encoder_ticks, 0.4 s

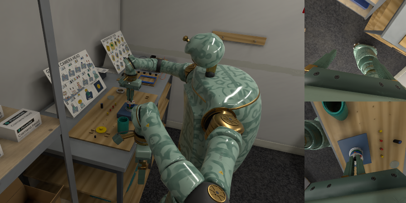R joints 78 58 -58 122 138 -136 39, 419 -267 984, 0 0 -100, 96 -29 0, 8. L joints 109 70 -85 138 143 -119 109, 341 271 1021, 0 0 -100, -1 -100 0, 110. Torso joints 286. Base. Camera 359 801 1586, -5 -87 -50, -100 2 8
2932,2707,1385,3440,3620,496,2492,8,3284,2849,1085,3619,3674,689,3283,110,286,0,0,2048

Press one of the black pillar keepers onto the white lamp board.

2916,2705,1389,3439,3603,503,2483,0,3284,2850,1085,3619,3674,689,3283,110,286,0,0,2048
